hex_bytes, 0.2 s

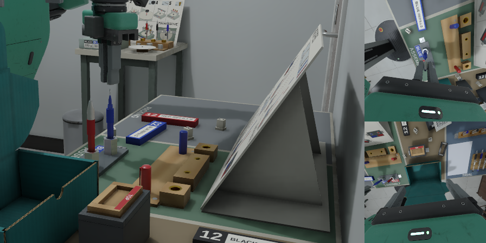R -171 16 528, 0 100 0, -25 0 -97, 110. L -131 174 866, 0 100 0, 71 0 -70, 12. Camera 1156, 1 28 96, 100 -4 0

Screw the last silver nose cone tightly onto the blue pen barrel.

7FF8008008008008000007FB7F983E8088007C0FFE
